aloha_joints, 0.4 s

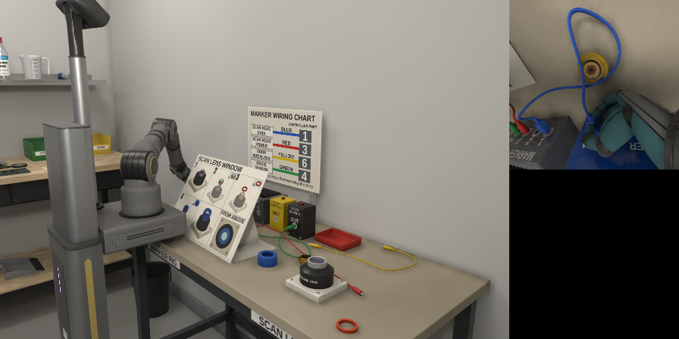R joints -42 62 7 73 -54 76 -36, 468 192 44, 41 -91 -7, 4 10 -99, 4, tips 15 28 90, 16 49 92, 5 38 52. Torso joints 595. Base. Camera -477 -1249 531, 62 75 -21, 77 -64 0
[-0.730, 1.085, 0.125, 1.272, -0.949, 1.320, -0.632, 0.04, 0.015, 0.028, 0.090, 0.016, 0.049, 0.092, 0.005, 0.038, 0.052, 0.595, 0.000, 0.000, 0.000]

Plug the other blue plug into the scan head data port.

[-0.731, 1.084, 0.125, 1.273, -0.949, 1.321, -0.632, 0.11, 0.015, 0.023, 0.091, 0.016, 0.054, 0.092, 0.005, 0.037, 0.053, 0.595, 0.000, 0.000, 0.000]
